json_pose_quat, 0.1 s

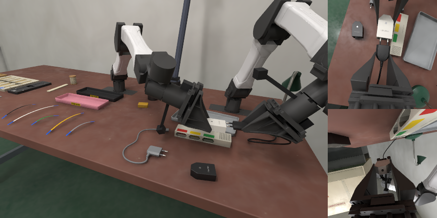R 414 230 887, -15 94 -32, -99 -16 0, 39. L 399 328 906, 5 -58 -81, -100 -9 0, 34. Camera 869 266 1135, -85 -31 -42, -36 93 4
{"right": {"position": [0.414, 0.230, 0.887], "rotation": [0.379, -0.618, 0.526, 0.445], "gripper": 0.039}, "left": {"position": [0.399, 0.328, 0.906], "rotation": [0.208, 0.702, -0.642, 0.228], "gripper": 0.034}}

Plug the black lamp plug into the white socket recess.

{"right": {"position": [0.410, 0.228, 0.896], "rotation": [0.381, -0.621, 0.519, 0.447], "gripper": 0.029}, "left": {"position": [0.400, 0.325, 0.910], "rotation": [0.210, 0.700, -0.643, 0.230], "gripper": 0.024}}
